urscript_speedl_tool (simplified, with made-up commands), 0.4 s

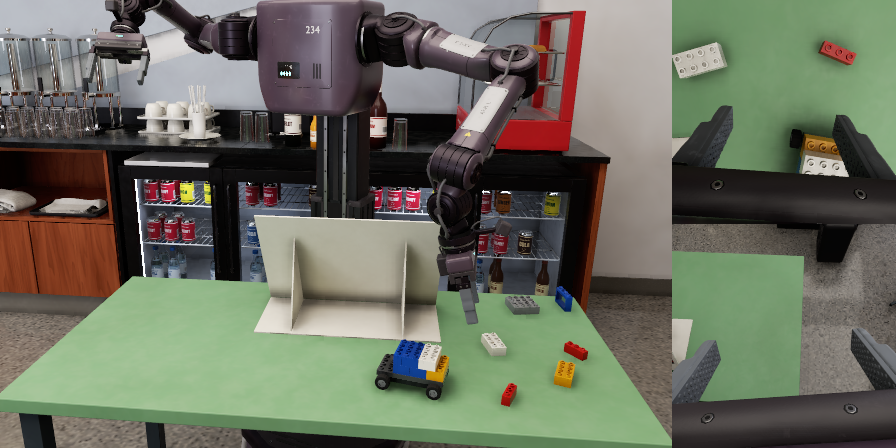R -529 87 1462, -1 75 -66, -100 -4 -2, 110. L 267 487 1045, 26 96 -6, -24 0 -97, 83. Base. Camera 633, 0 29 96, 100 -1 0

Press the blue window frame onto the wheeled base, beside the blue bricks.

right: speedl(in_tool([0.001, -0.001, 0.000, 0.00, 0.00, 0.00]), a=5)
right: rq_move(0)
left: speedl(in_tool([0.209, -0.178, 0.039, 0.05, 0.19, -0.16]), a=5)
left: rq_move(62)
set_base([0.000, 0.000, 0.000])
